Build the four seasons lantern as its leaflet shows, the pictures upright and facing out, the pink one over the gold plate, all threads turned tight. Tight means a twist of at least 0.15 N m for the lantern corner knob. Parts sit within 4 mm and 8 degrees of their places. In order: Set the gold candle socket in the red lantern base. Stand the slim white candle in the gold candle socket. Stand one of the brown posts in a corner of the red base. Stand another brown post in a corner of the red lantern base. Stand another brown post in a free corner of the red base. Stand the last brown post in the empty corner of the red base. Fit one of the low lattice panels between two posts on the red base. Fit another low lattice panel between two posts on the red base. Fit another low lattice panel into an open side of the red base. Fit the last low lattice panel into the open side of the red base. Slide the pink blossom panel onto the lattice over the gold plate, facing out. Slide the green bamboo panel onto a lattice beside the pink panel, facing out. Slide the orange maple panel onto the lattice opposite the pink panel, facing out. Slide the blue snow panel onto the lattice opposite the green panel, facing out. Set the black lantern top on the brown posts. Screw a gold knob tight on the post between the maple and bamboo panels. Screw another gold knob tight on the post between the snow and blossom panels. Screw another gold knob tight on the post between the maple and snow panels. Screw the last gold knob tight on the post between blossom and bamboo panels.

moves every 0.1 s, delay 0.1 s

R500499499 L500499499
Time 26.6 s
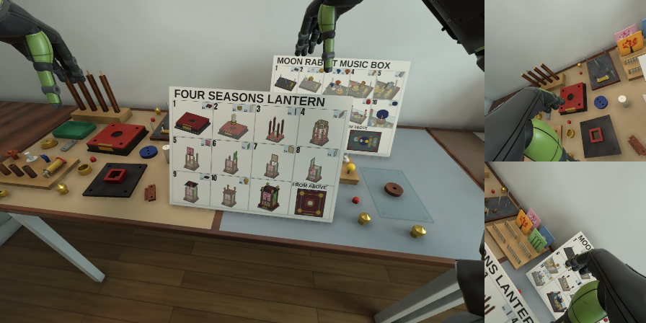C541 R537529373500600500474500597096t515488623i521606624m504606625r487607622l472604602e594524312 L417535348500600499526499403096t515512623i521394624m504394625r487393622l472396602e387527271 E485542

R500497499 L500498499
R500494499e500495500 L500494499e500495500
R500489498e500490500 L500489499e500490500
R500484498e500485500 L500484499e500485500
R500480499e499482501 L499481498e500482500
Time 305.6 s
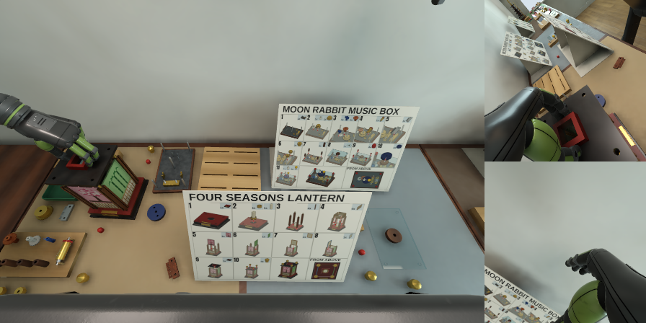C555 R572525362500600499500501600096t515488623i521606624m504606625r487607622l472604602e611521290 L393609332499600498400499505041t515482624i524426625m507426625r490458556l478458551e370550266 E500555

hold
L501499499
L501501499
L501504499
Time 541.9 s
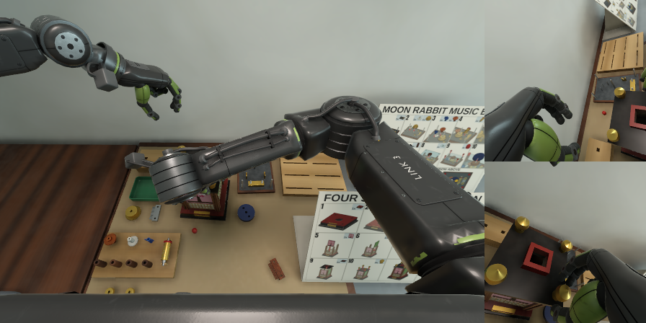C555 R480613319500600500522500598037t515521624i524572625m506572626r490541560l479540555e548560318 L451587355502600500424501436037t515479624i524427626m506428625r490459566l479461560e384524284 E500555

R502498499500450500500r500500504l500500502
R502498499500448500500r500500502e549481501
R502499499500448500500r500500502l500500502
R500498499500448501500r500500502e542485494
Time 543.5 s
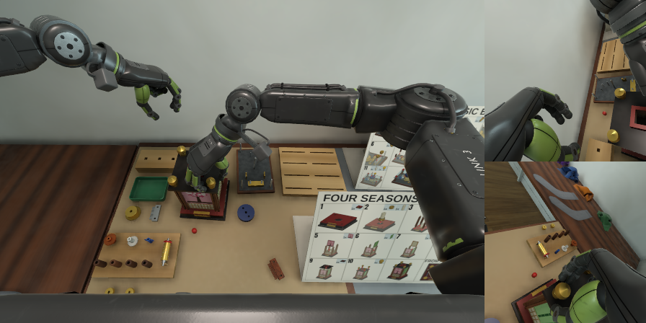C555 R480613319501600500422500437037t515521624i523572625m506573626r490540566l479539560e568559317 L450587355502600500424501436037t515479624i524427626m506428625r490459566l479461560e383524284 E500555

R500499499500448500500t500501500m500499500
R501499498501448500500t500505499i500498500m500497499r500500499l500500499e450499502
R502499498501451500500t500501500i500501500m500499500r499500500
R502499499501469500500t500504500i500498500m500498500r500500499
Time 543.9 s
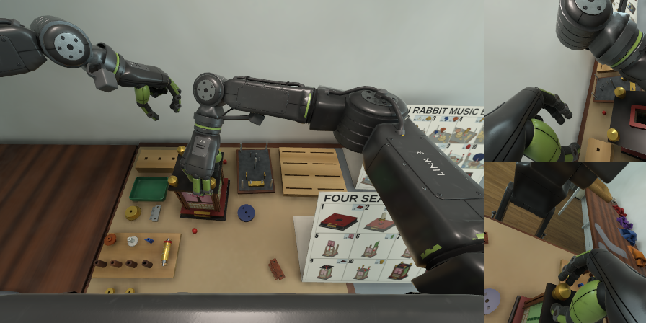C555 R480613319500600500485500401033t515524624i523571625m506571625r490540566l479539559e549559318 L451587354502600500424501436037t515479624i524427626m506428625r490459566l479461560e383524284 E500555

Rt500498500i500501500m500501500r500500501
Rt500503500i500498500m500498500r500501500
Rt500499500i500499500m501500500
Ri500499500m500499500
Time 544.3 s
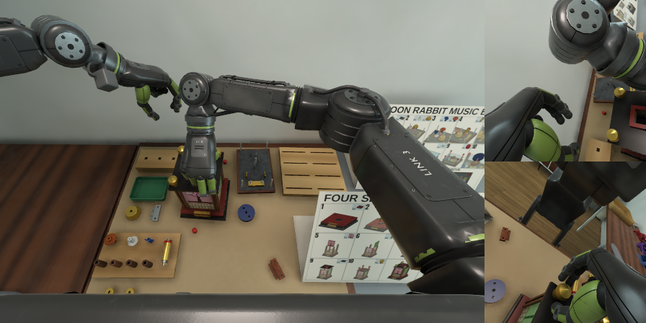C555 R480613319500600500495500400031t515525624i523570625m506570625r490540566l479539559e546559318 L451587354502600500424501436037t515479624i524427626m506428625r490459566l479461560e383524284 E500555

Rm500501500l500500501
hold
hold
R501500499
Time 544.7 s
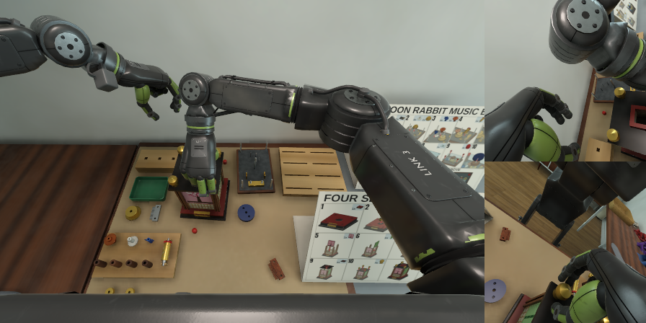C555 R480613319500600500495500400032t515523624i523570625m507571625r490541566l479539560e547559318 L451587354502600500424501436037t515479624i524427626m506428625r490459566l479461560e383524284 E500555

Rr500499500
hold
hold
R501497497t500504500i500496500m500495500
R500495496
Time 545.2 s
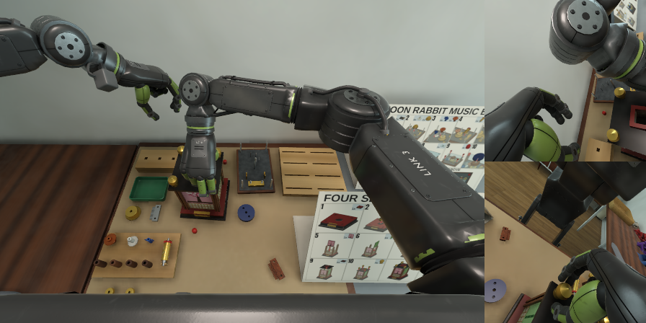C555 R480613319500600500495500400030t515524624i523569625m507570625r490540566l479539560e547559318 L451587354502600500424501436037t515479624i524427626m506428625r490459566l479461560e383524284 E500555

R501496498499500500500t500504500i500496500m500495500
Rt500503500i500496500m500495500
R501499499500501500500t500503500i500496500m500495500
Rt500501500i500495500m500495500
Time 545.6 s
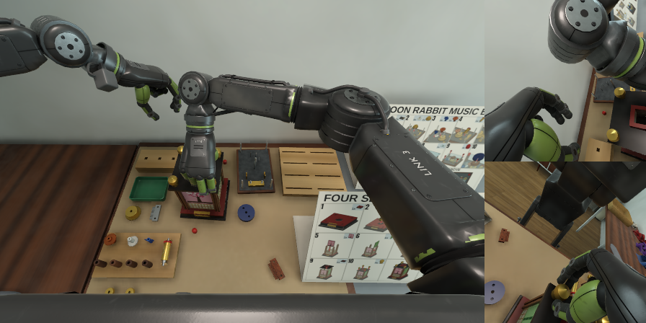C555 R480612318500600499495499400022t515528624i524565625m507564626r490540566l479539560e546559318 L451587354502600500424501436037t515479624i524427626m506428625r490459566l479461560e383524284 E500555

Ri500499500m500499500
R501499498500504500500t500506499i500499500m500498499l500500499e504497500
R501500499500523500500t501511498i499498499m500496498r500500497l501500497e522499501
R502500499500543500500t501513496i499496498m499495497
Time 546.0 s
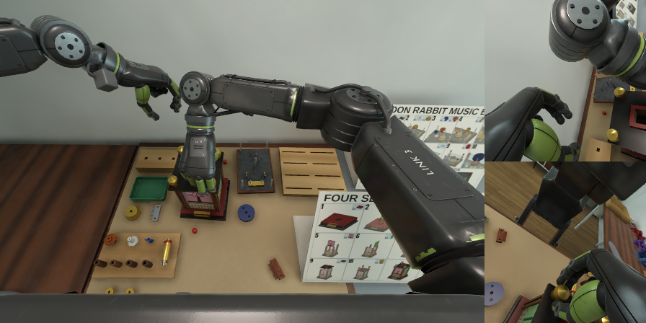C555 R480613318500600500480500402020t515528624i524563626m507562626r490540565l479539559e551559318 L451587354502600500424501436037t515479624i524427626m506428625r490459566l479461560e384524284 E500555

R502499499500552501500t502511497i499495498r500500497l501501497
R502499498500554501500t502512497i499493498m500493498r500500497l501500497e550498496
R501499498500553501500m500493498l501500498
R500498498500551501500r500500497l500500498e534478496
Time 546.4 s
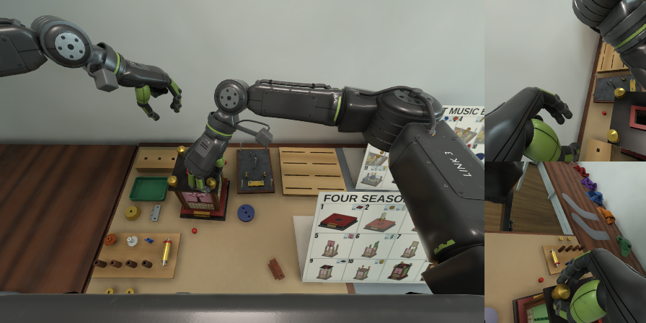C555 R479613318500600500417500444018t514529624i524563625m506562625r490540561l479539555e570558317 L451587354502600500424501436037t515479624i524427626m506428625r490459566l479461560e383524284 E500555

R500498498500543501500r500501497l500500498e521465498
R500499498500534501500e509456499
R500499498500530500500t503512497r500501498l500501498
R501499498500529500500
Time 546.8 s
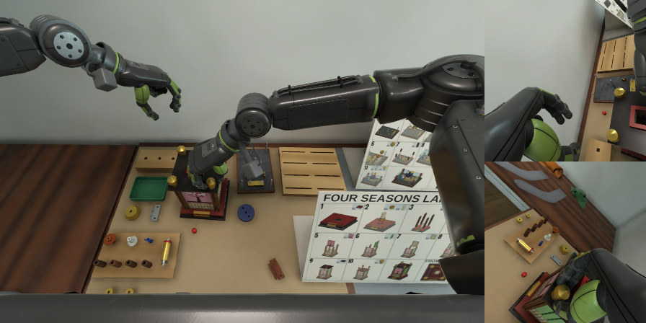C555 R479612319500600500400500496018t514529624i523562625m506561625r490540558l479540553e576541316 L450587354502600500424501436037t515479624i524427626m506428625r490459566l479461560e383524284 E500555

R501499498500528501500
R501499498500529501500t504512497i499495499r500501499l500501499
R501499498500530500500
R501499498500534500500
